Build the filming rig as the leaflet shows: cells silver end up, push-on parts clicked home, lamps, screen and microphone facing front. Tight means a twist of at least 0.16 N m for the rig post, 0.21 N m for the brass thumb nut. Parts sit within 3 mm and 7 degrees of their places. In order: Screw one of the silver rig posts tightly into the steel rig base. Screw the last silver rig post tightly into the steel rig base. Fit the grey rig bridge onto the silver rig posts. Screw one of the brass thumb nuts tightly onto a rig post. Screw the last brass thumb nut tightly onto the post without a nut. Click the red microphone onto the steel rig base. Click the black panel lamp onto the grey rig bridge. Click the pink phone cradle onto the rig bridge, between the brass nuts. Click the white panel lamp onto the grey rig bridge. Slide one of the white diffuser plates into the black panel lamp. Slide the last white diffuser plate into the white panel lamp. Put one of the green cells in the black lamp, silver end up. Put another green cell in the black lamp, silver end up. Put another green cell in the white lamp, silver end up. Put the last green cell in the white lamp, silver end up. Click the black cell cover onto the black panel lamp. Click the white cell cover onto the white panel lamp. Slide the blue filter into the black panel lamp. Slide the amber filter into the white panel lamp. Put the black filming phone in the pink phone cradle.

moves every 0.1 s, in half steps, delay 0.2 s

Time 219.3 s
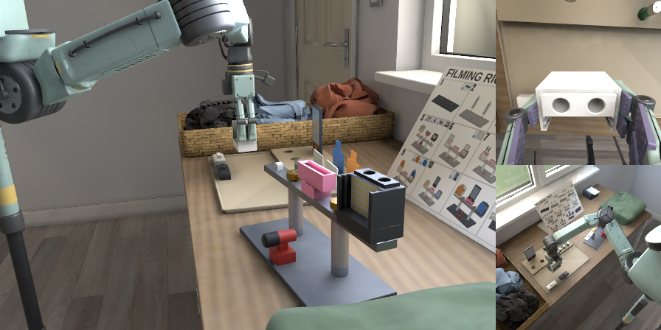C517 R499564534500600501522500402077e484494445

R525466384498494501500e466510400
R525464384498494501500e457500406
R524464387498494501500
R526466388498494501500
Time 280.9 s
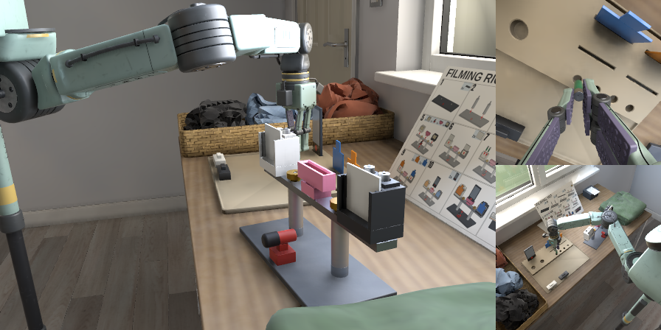C517 R529565516501600500564500423011e485503438

R480414407
R478416404499498503500
R478418404498496504500
R479418401e448472438
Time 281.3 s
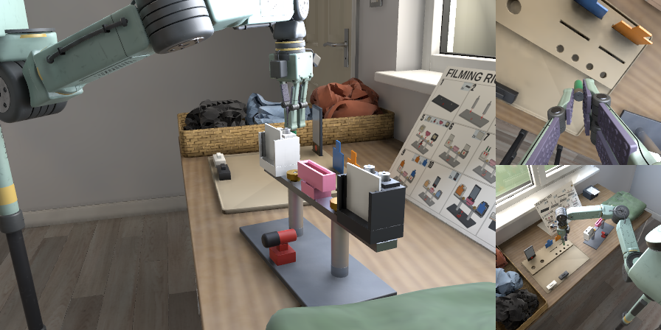C517 R525549499501600501565500424011e476494423

R480420403498498501500e448476441
R480422403498498501500
R478432404498496501500
R478458404
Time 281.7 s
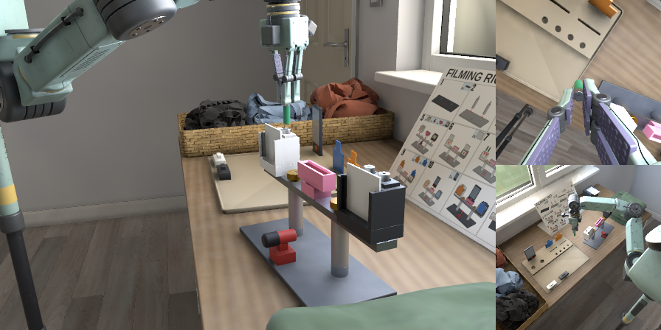C517 R521531478501600500567499426011e464488410

R481490411499498503500
R488524440499498503500
R495542475
R498532494
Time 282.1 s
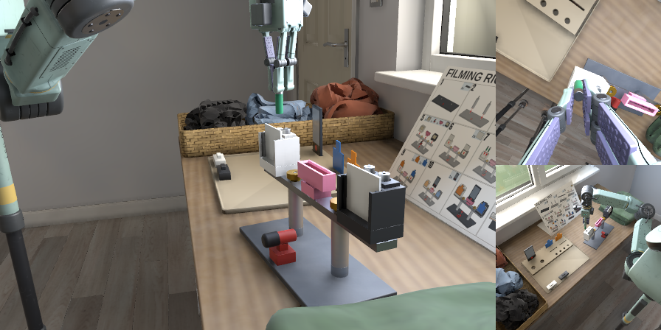C517 R517528460500600500568500427011e454489399

hold
R500500500
hold
R500502500
R500504500
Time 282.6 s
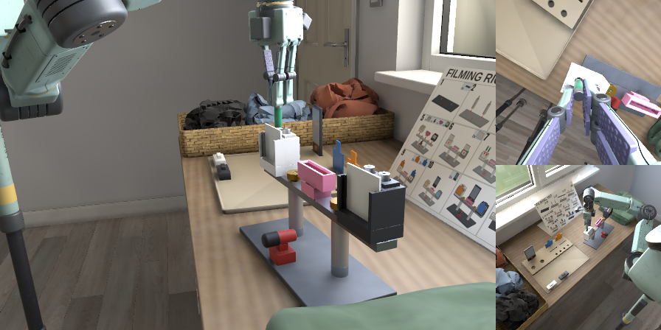C517 R516532460500600500568500427011e454491398

R501508502502500499500
R501510502
R500510500
R500510500
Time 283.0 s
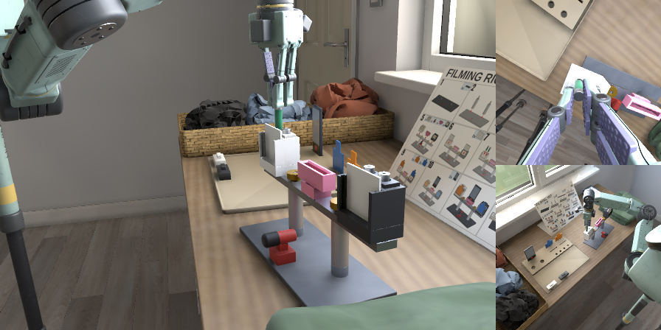C517 R517534460500600500568500427011e453492398

R500512500
R500512500
R500510500
R500510500
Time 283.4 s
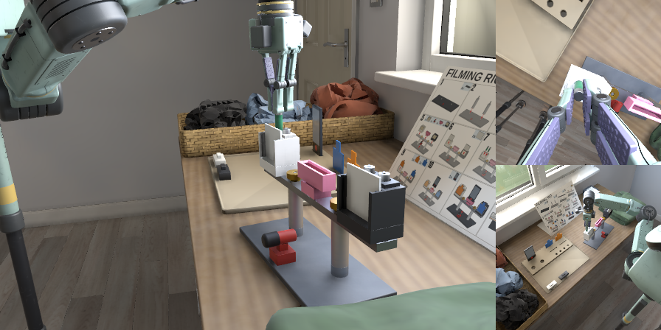C517 R517536460500600500568500427011e454493397

R500512500
R502512499
R503510501
R501510502
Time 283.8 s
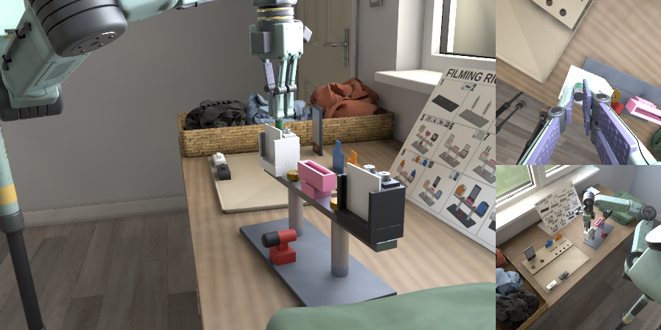C517 R517539460500600500568500427011e454494397

R500512500
R500512500
R500510500
R500510500
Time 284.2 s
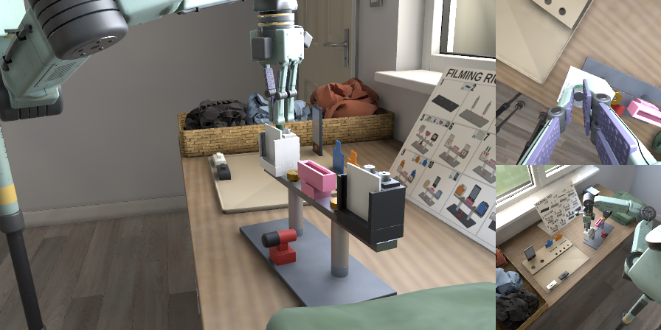C517 R517541460500600500568500427011e454495396

R500512500
R500512500
R500510500
hold
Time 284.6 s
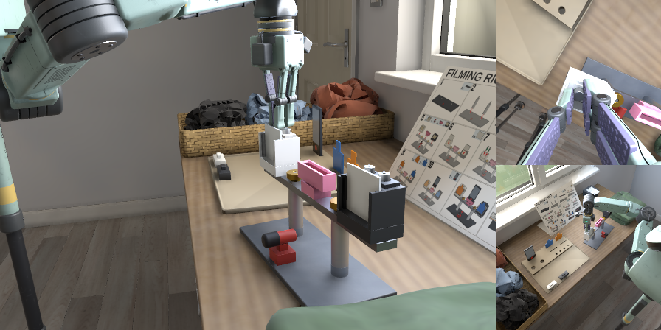C517 R517543460500600500568500427011e454496396

hold
R503502501500500500510
R503502501500500500508
R500502500
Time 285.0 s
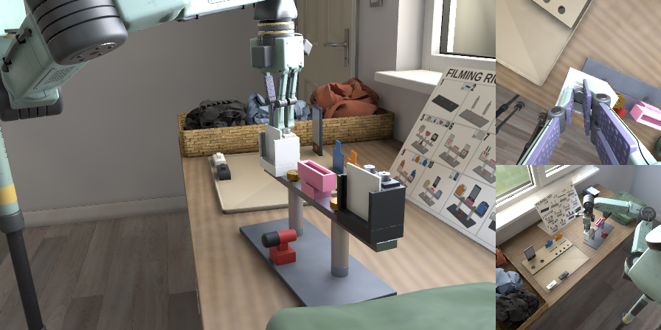C517 R517543460500600500568500427012e454496396

hold
R500498500
R500478500
R496456505500498500500
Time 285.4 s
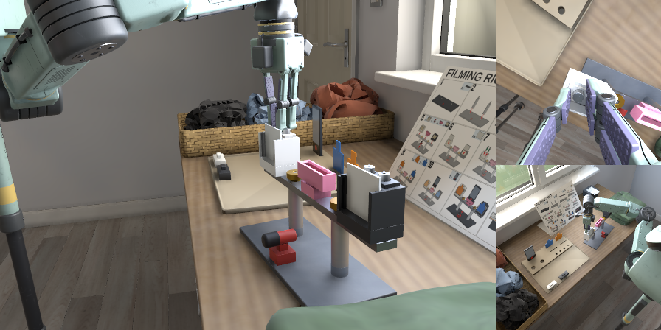C517 R517543460500600500568500427019e454496396

R484452533500488500500
R472466562500476500500
R462488586500466500500
R455508598500462500500
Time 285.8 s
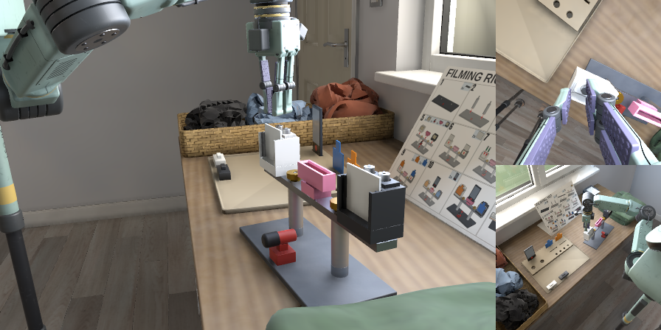C517 R514535467501600500575500433019e456492399

R455534598500462500500
R455556598500462500500
R456568595501464502500
R456570595501464502500
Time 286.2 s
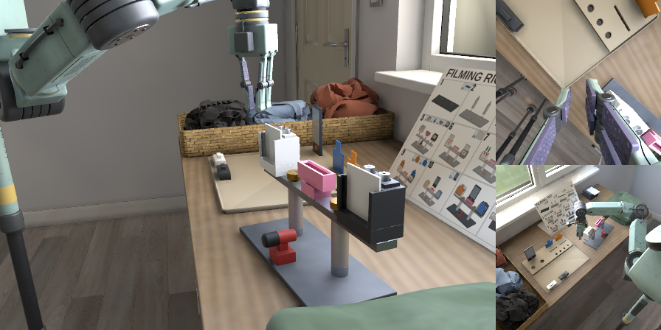C517 R504541487501600500590499457019e464493407

R458568591500464500500
R458568594502462499500
R456568595503462501500
R455570594501464502500
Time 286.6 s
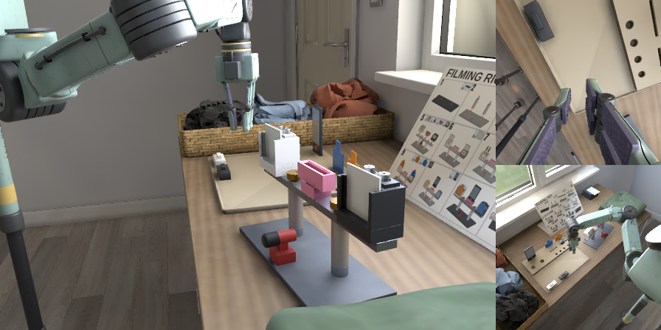C517 R494558510500600500599500487019e476499420

R458572591500466500500
R464572585502468499500
R472564562502476499500
R482552541503484501500
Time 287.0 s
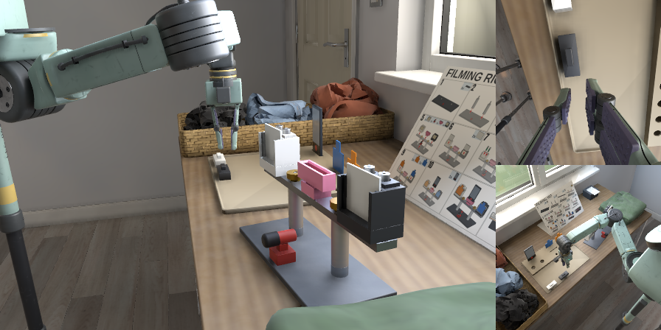C517 R485574529500600499599500512019e485506437

R492528520503492501500
hold
R500500500
hold
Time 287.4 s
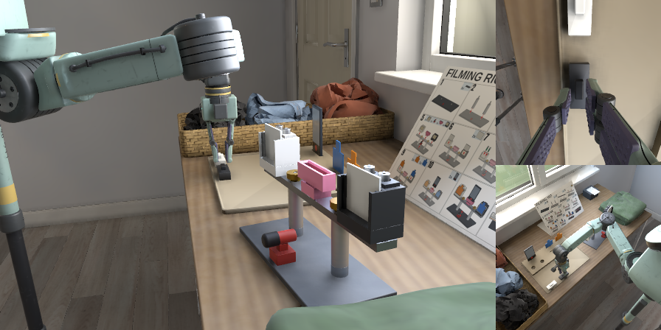C517 R483579533500600500599500517019e487509443

R502502499500500500505
R502510499500502500500
R503520501
R501524502
R500520500
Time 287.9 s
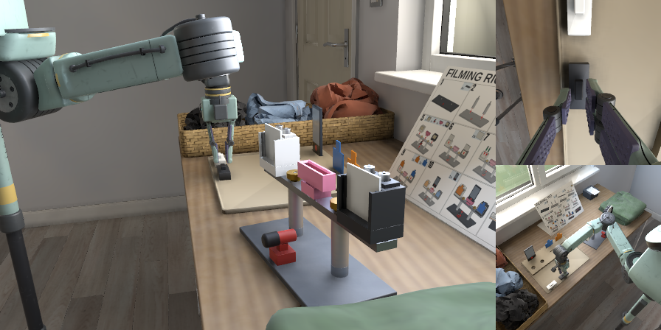C517 R484581533500600500599500516019e488510443

R500512500
hold
hold
hold
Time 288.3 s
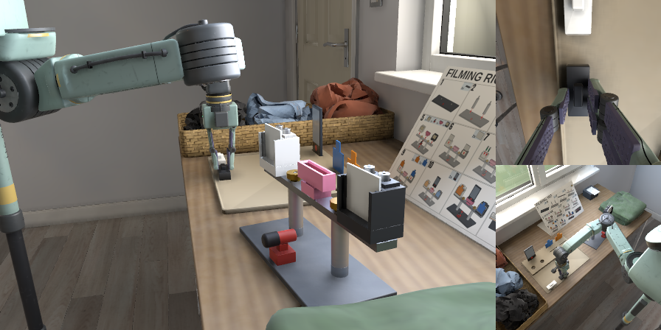C517 R484584533500600500599500516024e488512443

hold
hold
R500500500500500500476
hold
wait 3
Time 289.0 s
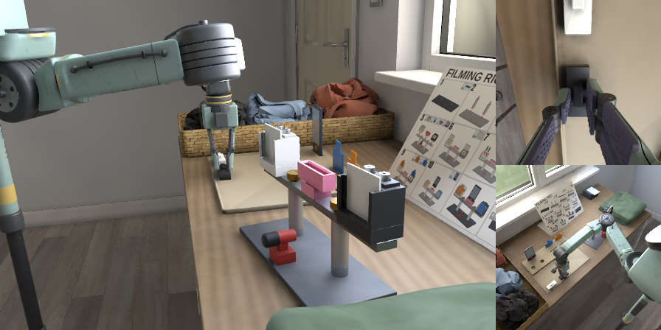C517 R484584533500600500599500516013e488512443

hold
hold
hold
hold
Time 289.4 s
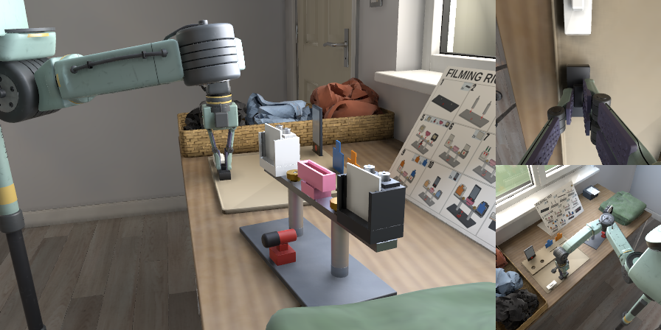C517 R484584533500600500599500516011e488512443

hold
R500482500
R502462496e497488495
R509442477e489478473
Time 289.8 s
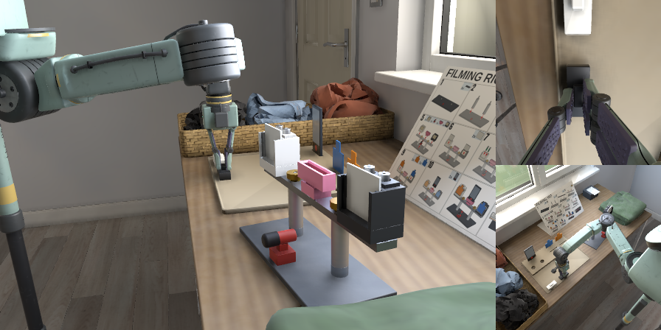C517 R484583533500600500599500516011e488511443

R517428454498498501500e481468455
R530420434e473468436
R535420420498496504500
R537424412498496504500
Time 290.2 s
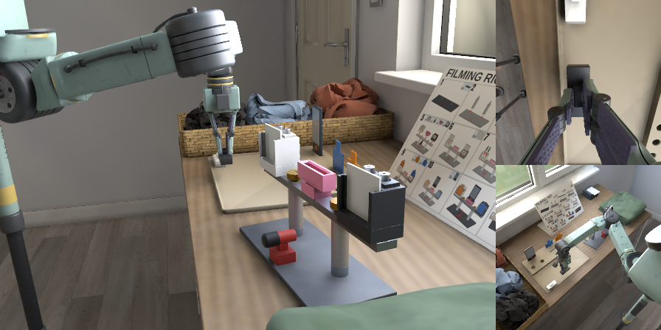C517 R488566522500600500598500517011e484505434

R539426408497496502500
R541424407497496502500
R539426408497496502500
R539428408497496502500
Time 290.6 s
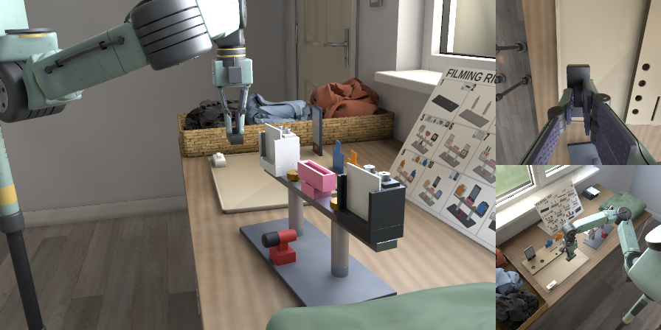C517 R495551505498600499598502520011e475500418

R539428408498496504500
R541428407498496504500
R541436404497496502500e454458468
R544452398497496502500e453460469
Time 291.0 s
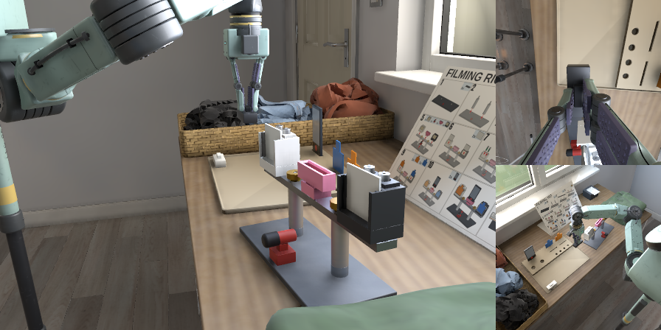C517 R504536485496600499597504523011e467497408

R548470392497496502500
R548488390497496502500
R551496386497496502500e466488475
R549500387497496502500e469480483
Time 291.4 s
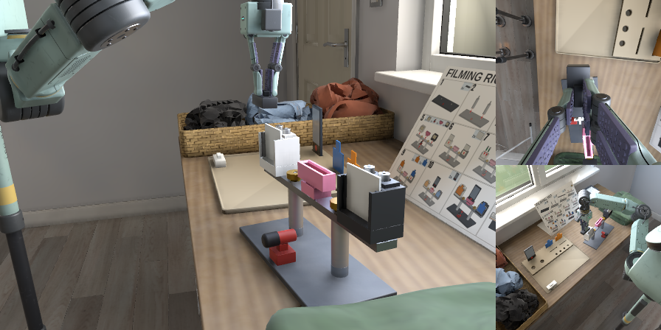C517 R515528459493600497596507526011e458493401

R548498385497496502500
R549502387497496502500
R551502386497494502500
R549502384496494501500
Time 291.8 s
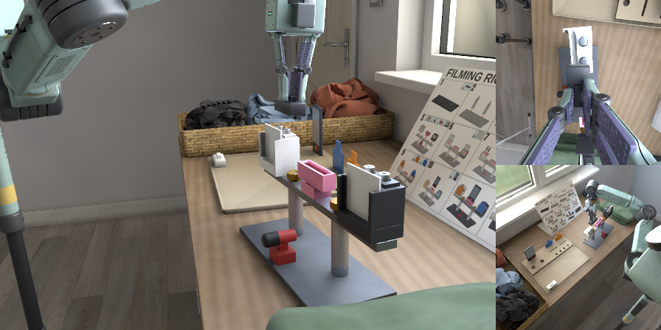C517 R525528435491599495595510529011e454492398

R549502387496496501500
R550504389496496501500
R552506385496494501500
R550510389496494501500
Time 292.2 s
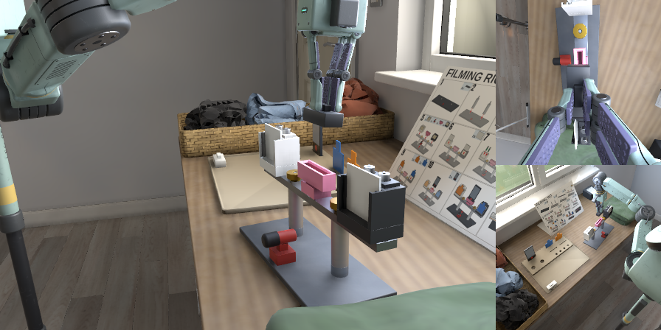C517 R534528413490599494594512532011e456493399

R547516395496496501500
R535528423496498501500
R522536454496498501500
R511526480
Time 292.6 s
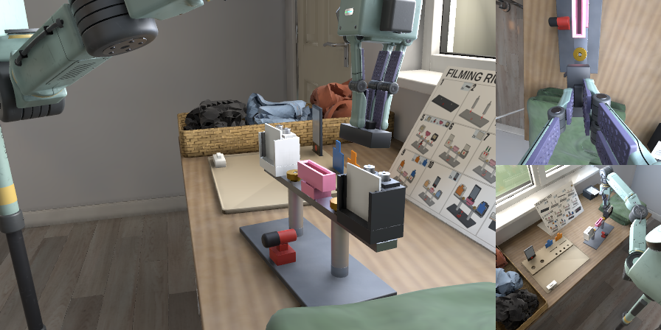C517 R544532391488599492593514534011e464496405

hold
R503502501
hold
hold
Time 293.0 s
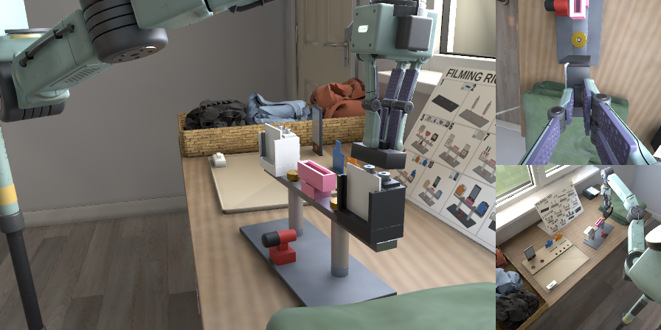C517 R545535389488599491593514535011e465497406

R501506502
R501510502
R502512499
R502510499
R500510500
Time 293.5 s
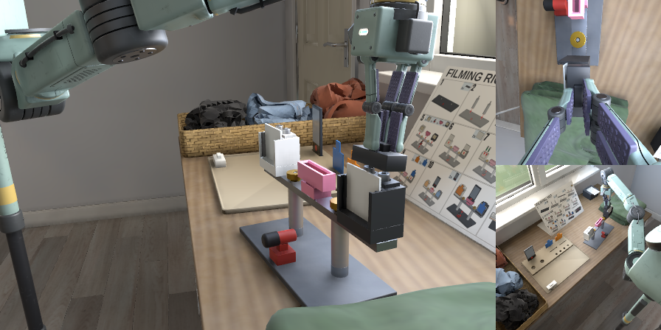C517 R545536389488599491593514535011e465498405

R498510501
R500508500
R499506498
R498504497502500499500
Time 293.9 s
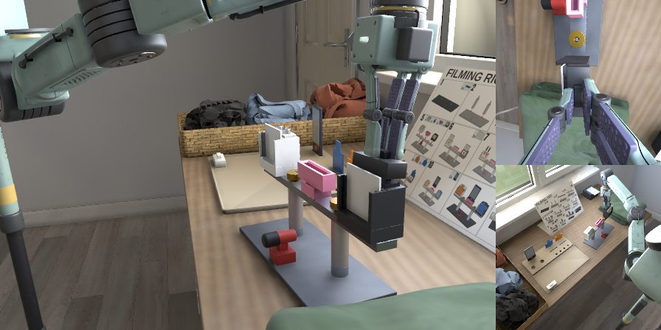C517 R545538389488599491593514535011e465499405

R495502493
R494502492505500494500
R495504493509500489500
R495504493511502488500
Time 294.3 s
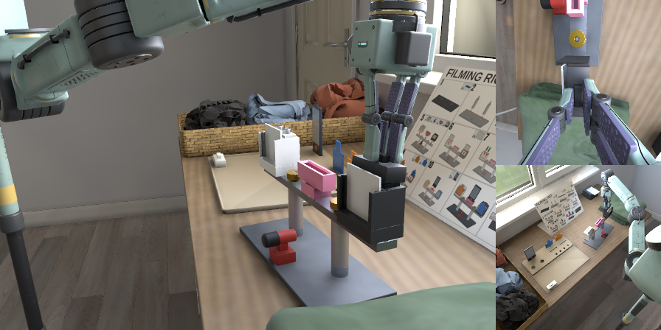C517 R544539388491599493593511535011e463500402

R497504495511500488500
R498504497506500491500
R500504500502500496500
hold
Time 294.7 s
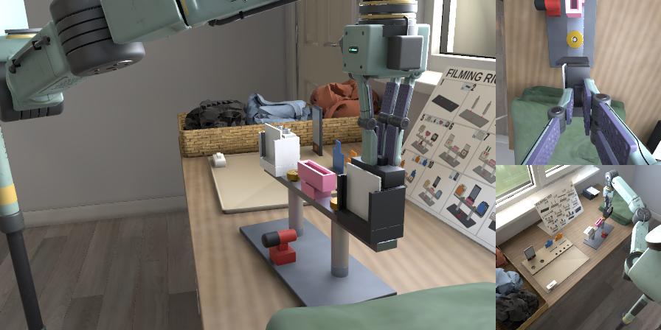C517 R543540388499600500593501536011e457501396

hold
R500510500
R501518502
R501524502502500499500
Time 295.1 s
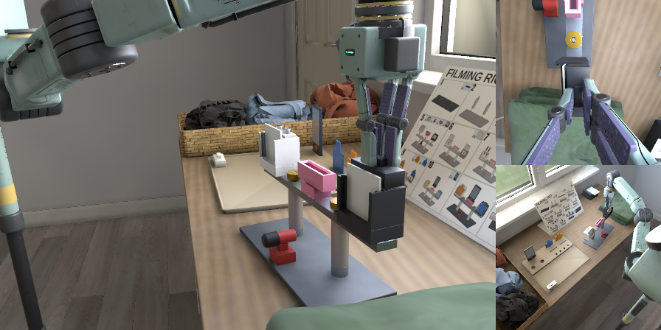C517 R543540388500600500594500535011e457501396

R501528502
R503528501
R503526501
R503512501
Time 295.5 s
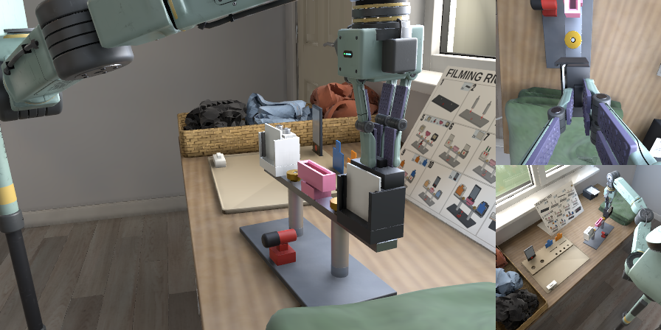C517 R543540388501600501594499535011e456502395

R501498502
R501496502
hold
hold
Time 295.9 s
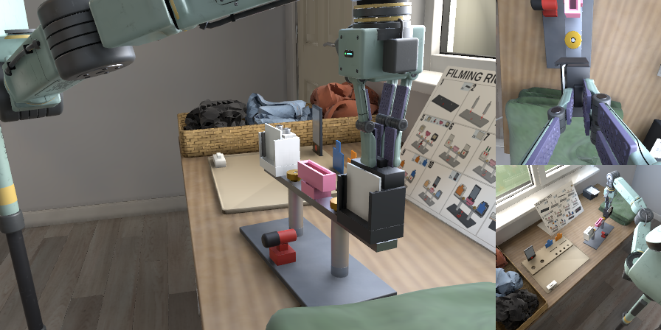C517 R543540388500600501594500535011e456502396

R500500500500500500500
hold
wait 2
R500500500500500500513
hold
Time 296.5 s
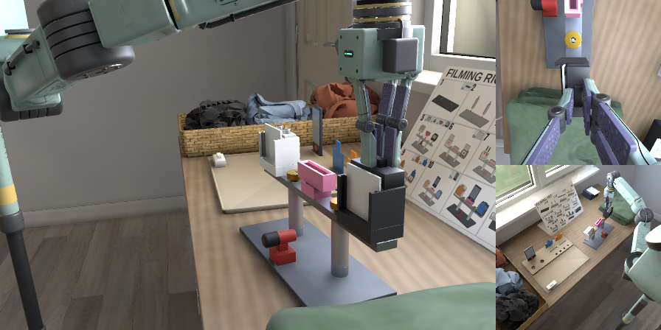C517 R543540388500600501594499535011e456502396

hold
hold
hold
hold
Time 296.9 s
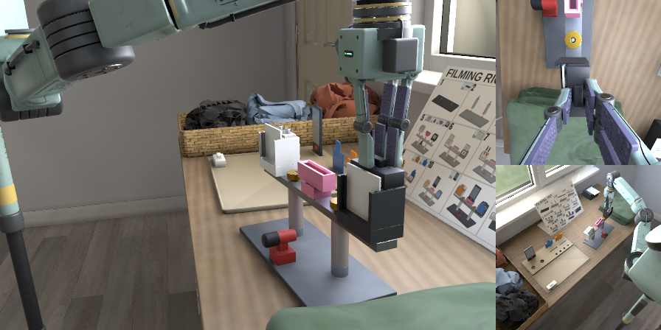C517 R543540388500600501594499535024e456502396

R500490500
R499468503
R495452518
R482460551500502500500
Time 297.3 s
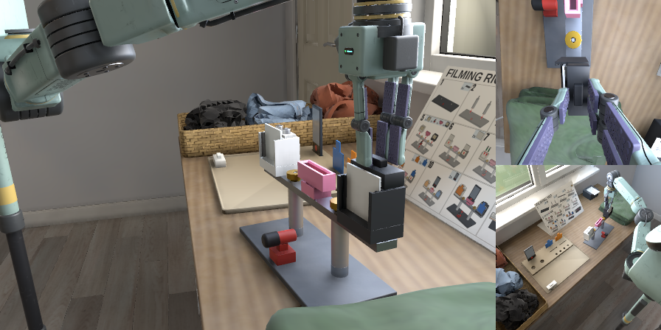C517 R543537388500600501594499535024e456500396

R469474582
R460488605501504502500
R455498615501504502500
R454504621501504502500
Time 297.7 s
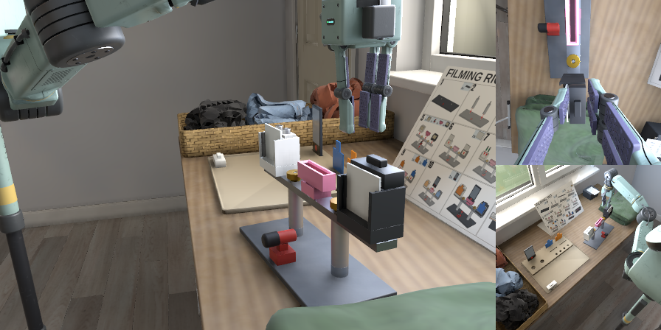C517 R538531404501600500594499534024e452496394

R454506621501504502500
R454506621501504502500
R456506620501504502500
R457506619503504501500
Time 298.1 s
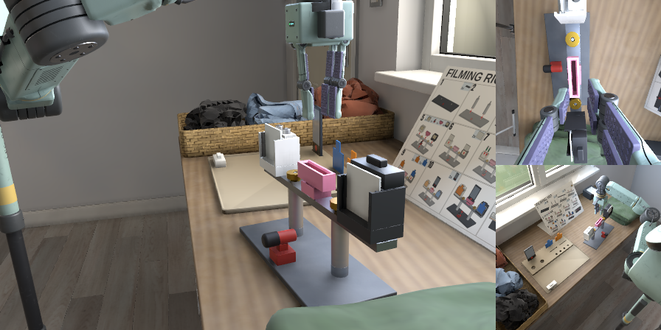C517 R528532429500600500595500531024e449495393

R456508620503504501500
R456508620501504502500
R455510622501504502500
R456516620
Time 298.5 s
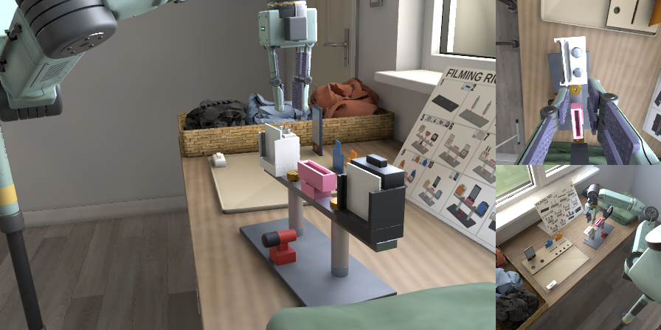C517 R517533458500600499596500528024e453493396

R457526614503504501500
R457538614
R459544610501504502500
R461546609
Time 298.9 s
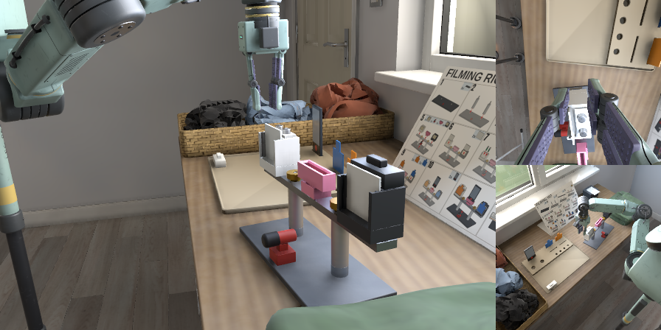C517 R509538480500600500597500526024e461491404

R461548609502504499500e552514559
R459550610502504499500e561534565
R461550609e558530572
R461548609503502501500e551516582
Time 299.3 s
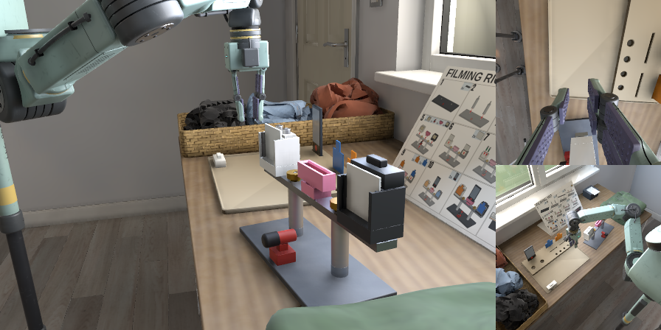C517 R500549503500600499597500523024e472494418

R458548609502504499500
R459548607502504499500
R461548609501504502500
R461550606501504502500
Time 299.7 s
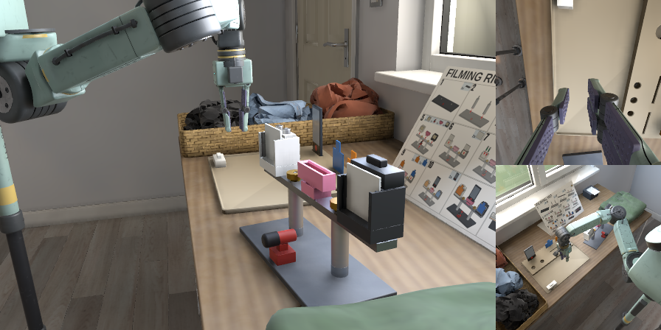C517 R491559527501600500598500520024e482496437

R461550606
R462554604502502499500
R466556596502502499500
R475554570502502499500
